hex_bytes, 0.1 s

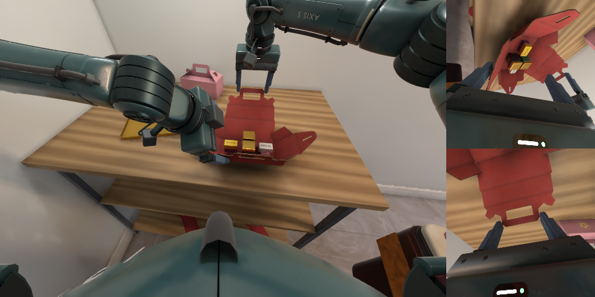R 94 238 499, 3 98 20, -99 1 13, 78. L -6 252 285, 42 77 48, -12 -48 87, 110. Base. Head -1 46. Camera 1177, 0 72 69, 100 0 0

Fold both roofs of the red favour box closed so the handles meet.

8D57FE7827F28CC7FB5597EE8B4828804759798000800800800800800
